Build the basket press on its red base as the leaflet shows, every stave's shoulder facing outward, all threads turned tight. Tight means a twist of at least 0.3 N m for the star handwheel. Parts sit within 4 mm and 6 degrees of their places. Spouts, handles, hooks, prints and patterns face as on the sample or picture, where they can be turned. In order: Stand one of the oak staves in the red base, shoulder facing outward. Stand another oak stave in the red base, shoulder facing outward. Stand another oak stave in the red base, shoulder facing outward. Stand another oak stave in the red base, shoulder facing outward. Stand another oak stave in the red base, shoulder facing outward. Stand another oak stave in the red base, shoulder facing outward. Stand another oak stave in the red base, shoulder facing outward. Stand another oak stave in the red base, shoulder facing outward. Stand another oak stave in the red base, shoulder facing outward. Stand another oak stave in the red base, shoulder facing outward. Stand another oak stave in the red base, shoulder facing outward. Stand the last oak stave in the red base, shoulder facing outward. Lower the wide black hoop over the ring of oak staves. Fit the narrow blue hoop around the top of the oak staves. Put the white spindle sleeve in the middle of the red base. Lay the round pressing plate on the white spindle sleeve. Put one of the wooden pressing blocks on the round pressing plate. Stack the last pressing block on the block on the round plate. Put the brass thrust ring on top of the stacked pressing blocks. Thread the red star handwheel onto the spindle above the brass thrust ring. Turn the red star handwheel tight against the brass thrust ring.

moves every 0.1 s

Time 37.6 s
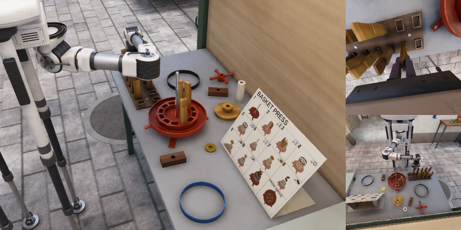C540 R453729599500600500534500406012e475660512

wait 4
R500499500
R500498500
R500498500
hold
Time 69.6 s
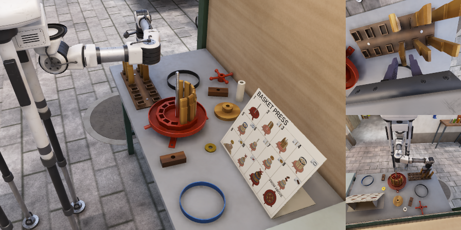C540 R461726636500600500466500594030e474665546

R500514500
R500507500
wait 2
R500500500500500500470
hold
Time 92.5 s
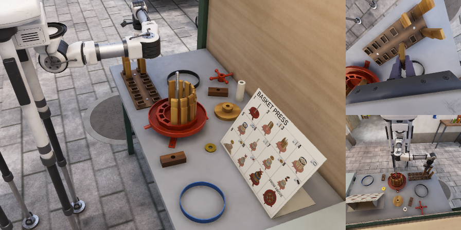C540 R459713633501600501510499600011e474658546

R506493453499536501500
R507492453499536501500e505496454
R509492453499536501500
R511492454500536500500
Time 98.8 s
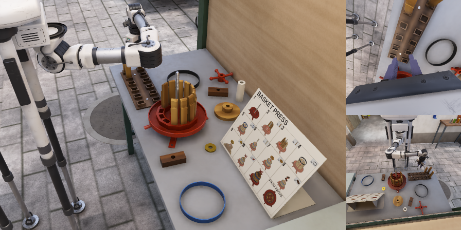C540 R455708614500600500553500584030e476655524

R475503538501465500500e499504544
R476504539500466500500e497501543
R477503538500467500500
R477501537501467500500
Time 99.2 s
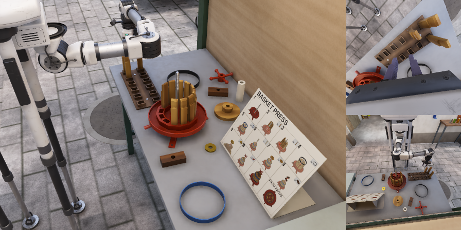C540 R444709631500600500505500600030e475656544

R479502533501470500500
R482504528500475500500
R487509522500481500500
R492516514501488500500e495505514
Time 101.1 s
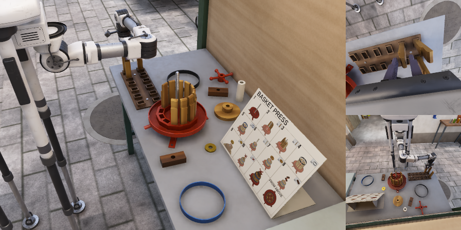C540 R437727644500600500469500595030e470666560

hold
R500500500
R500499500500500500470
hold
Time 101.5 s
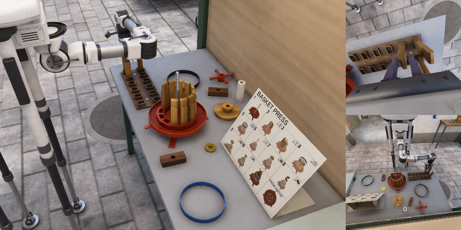C540 R437728644500600500469500595030e470666560

R500500500
hold
hold
hold
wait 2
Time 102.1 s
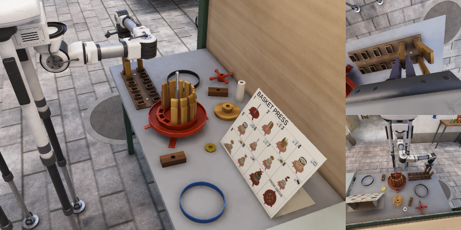C540 R437728644500600500469500595011e470666560

R500493500e501494499
R500485500e501490500
R501475497500502500500e502485498
R501469493500504500500
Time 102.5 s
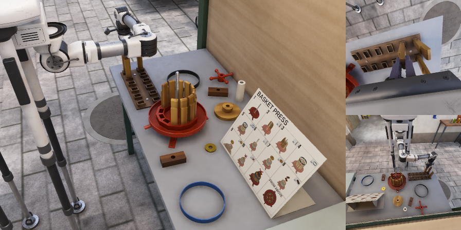C540 R437722643500600500470500595011e471662559

R501473483500509500500
R502481472500514500500
R503485459499520500500e511492463
R503486450499525501500e511493454
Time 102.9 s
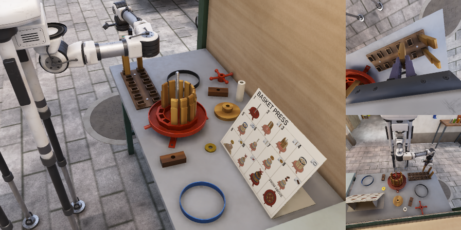C540 R437712632500600500490500599011e474658549

R503486446500528501500e508492448
R504487444500529500500
R506486445499529500500
R509486446499529500500
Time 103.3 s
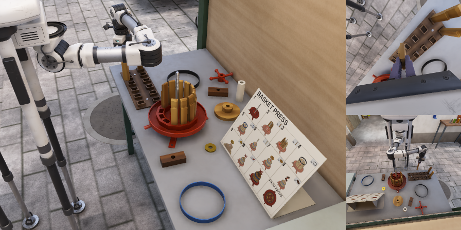C540 R439706608500600501532499595011e476655525

R513486447499529501500e493493440
R517486448499530501500e488491439
R522485450499530500500e483490441
R526485453499530500500e480494442
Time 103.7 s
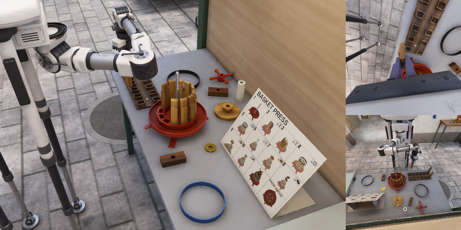C540 R446700586500600500569500572011e472652499

R530485456500530500500e476494446
R534486458500530500500e474495451
R538486460499529500500e475496458
R541486463499529500500e476493465
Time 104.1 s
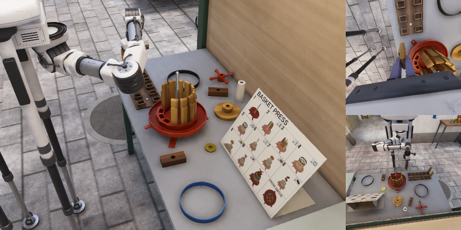C540 R461694567500600500594500535011e461650477

R540488465500528500500e478494473
R538490467500526500500e478485476
R535499472500523500500e481479483
R529510478499519499500e487489488
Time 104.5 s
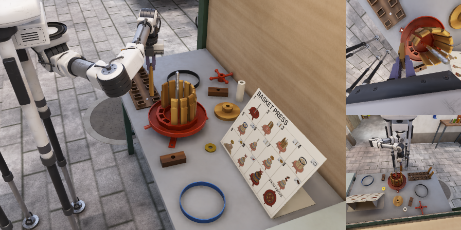C540 R477690553499600500600501496011e451645467

R522523486500513499500e494506493
R516532493500509500500e499514496
R510533497500505500500e502516500
R505528501e502513500
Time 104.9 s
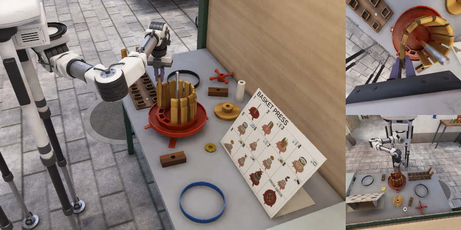C540 R485702548500600500598500481011e450649465

R502520502
R501512501
R500505501
hold
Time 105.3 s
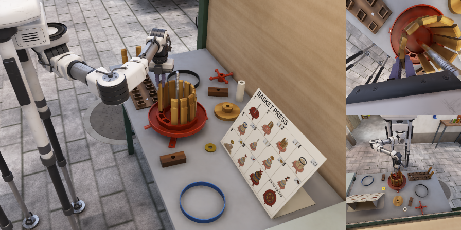C540 R486709549500600500598500481011e451652465

hold
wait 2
R500502500500501500500
R500504500
R500506500
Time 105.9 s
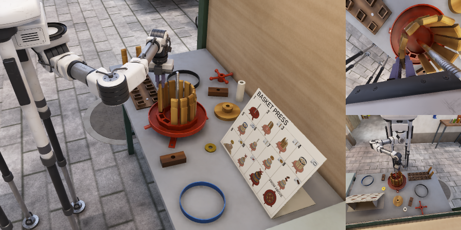C540 R486710549500600500598500480011e451653465

R500507500
R500511500
R500514500
R500514500
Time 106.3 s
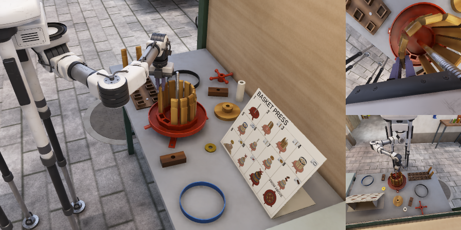C540 R486714549500600500598500480011e451655465

R500511500
R500506500
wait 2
R500501500500500500519
hold
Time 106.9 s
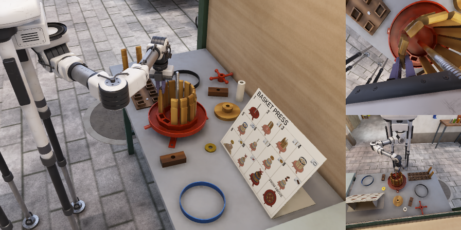C540 R486717549500600500598500480011e451657465

hold
hold
hold
hold
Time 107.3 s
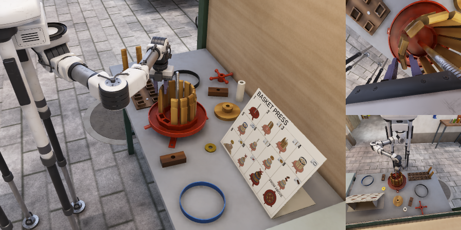C540 R486717549500600500598500480030e451657465

R500496500
R500490500
R500482501
R500473502500499500500e500484500
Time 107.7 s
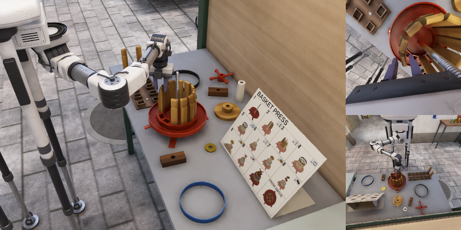C540 R486714549500600500598500480030e451655465

R498473507500496500500
R495481515500492500500
R492492526500486500500
R489498537500480500500
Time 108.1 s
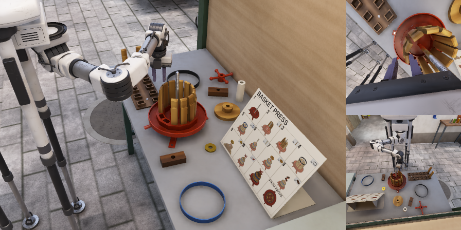C540 R484705555500600500600500492030e455651469

R487502546500477500500e527500537
R485503550500474500500e527498541
R484503552500473500500e526501544
R485502552500473500500e524502548
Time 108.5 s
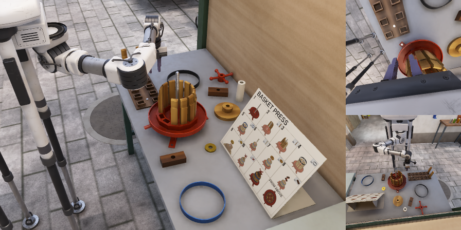C540 R478705574500600500597500525030e466651487

R485502552500473500500e521501550
R484503553500473500500e518503551
R484503553501473500500e514502552
R485503552501472500500e510501552
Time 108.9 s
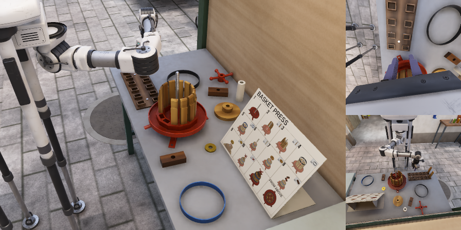C540 R471706597500600500579500562030e474651510

R485502552500472500500e507502553
R485502552500473500500e504503554
R485503552501473500500e500502554
R485504552501473500500e497504552
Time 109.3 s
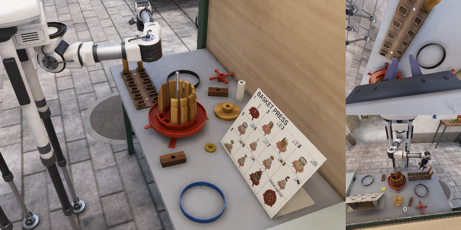C540 R465707620500600499547501588030e476652533

R485503552501473500500e493503554
R485502553501473500500e490502552
R485503552501473500500e486503553
R486503551501474499500e483501550
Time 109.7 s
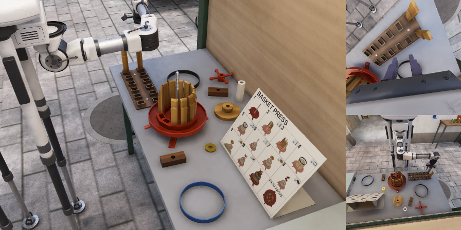C540 R457709646499600500502500600030e472653556

R487503546501477499500
R489502539500480500500
R492508529500485500500
R495516519501490500500
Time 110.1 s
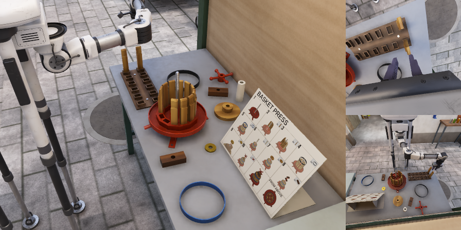C540 R452711663500600499472501596030e464655573

R498518510501494500500
R500514504
R500509501
hold
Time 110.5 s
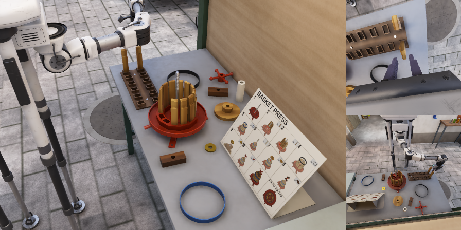C540 R451717666500600500467500594030e463659576

R500501500
hold
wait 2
R499505500e500498500
R499512500
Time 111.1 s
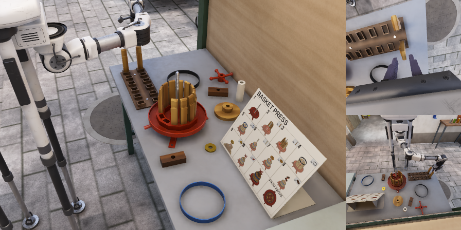C540 R451717666500600500467500595030e463659576

R499519500
R499523501
R500519500
R500513500
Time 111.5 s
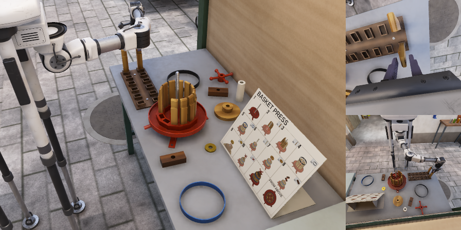C540 R451726666500600500467500595030e462663576

R500506500
hold
hold
R500500500500500500470
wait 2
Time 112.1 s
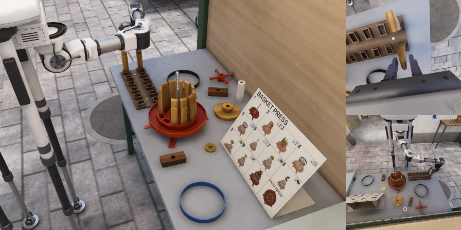C540 R451728666500600500467500595030e462664576

hold
hold
hold
hold
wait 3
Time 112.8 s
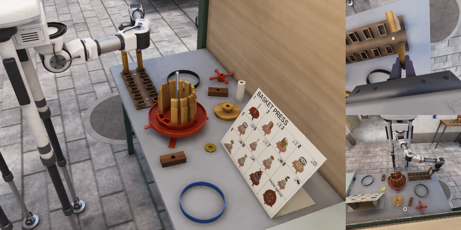C540 R451728666500600500467500595011e462664576

R500493500
R500485500
R501472498e502482499
R502462494500502500500
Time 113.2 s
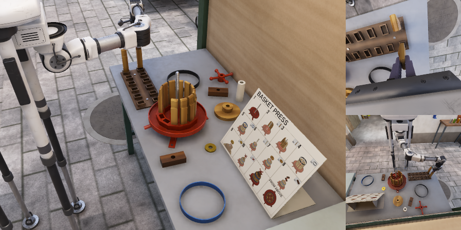C540 R451719665500600500468500595011e463660576

R504459486500505500500
R506464475500508500500
R511471462500513500500e517483465
R513477452500517500500
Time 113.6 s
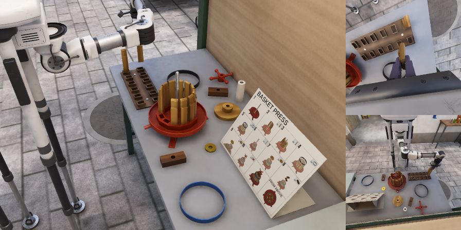C540 R455705652500600501483499598011e468652565

R514479446500519500500
R515480444499519501500e515490447
R515481444499519501500e511489447
R514482444499519500500e507488446
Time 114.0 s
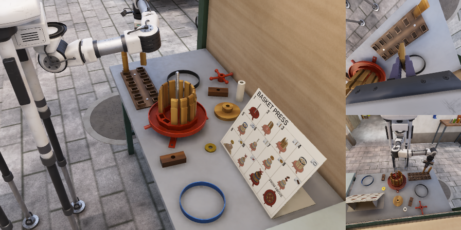C540 R460697631500600501507499600011e475648542

R514482444499520500500e503490445
R515481443500520500500e499491443
R515481443500519501500e496493442
R515481444499519501500e492492444
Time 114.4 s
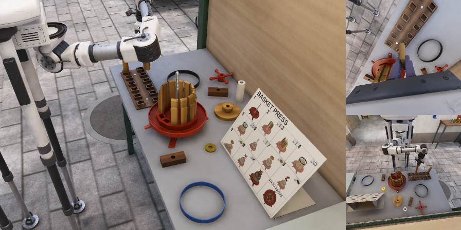C540 R467688604500600501539499592011e475644517

R515482444499520500500e488492446
R515482444499520500500e484493446
R515481444500519500500e478486446
R515481444500519501500e471476446
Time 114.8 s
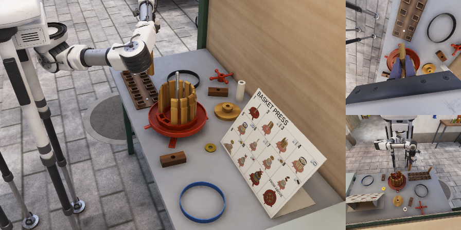C540 R473680580500600501564499577011e468640493

R515481444500520501500e468479449
R514482445499520500500e469489455
R514483446499519500500e469494459
R515485447499518500500e470497464
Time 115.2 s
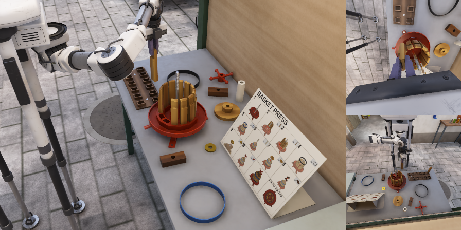C540 R479673559500600500582500558011e454634473

R513492452500517500500e472501469
R512502458500515500500e476506474
R510516468500512500500e482510480
R508529478499509500500e488515484
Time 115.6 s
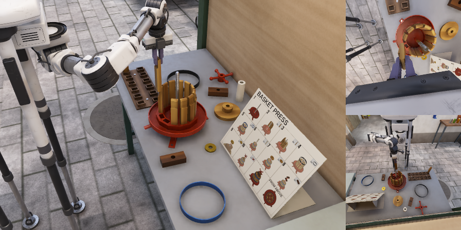C540 R484674540500600501592500538011e443636461

R506543489499506500500e495520490
R504552497500504500500e500525494
R502551503e503525497
R501544505e505521501
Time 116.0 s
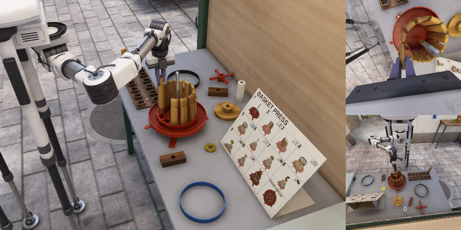C540 R486695537500600500595500532011e443646458

R500535505e504517501
R500527504e503513501
R500518502
R500511501
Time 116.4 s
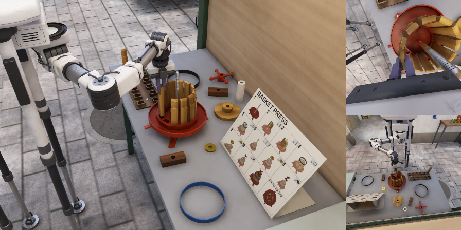C540 R486708539500600500595500532011e444652459

hold
R500501500
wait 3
R501501500
R501503500
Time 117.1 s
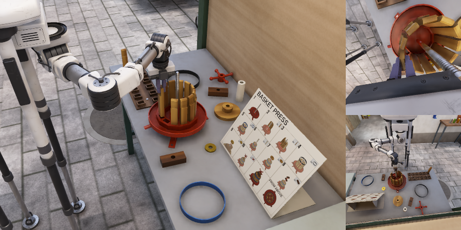C540 R487709539500600500595500532011e444653459

R500506500
R500508500
R500511500
R500513501
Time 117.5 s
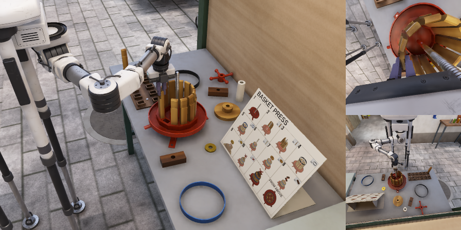C540 R487713539500600500595500532011e445655459

R500514500
R500511500
R500506500
hold
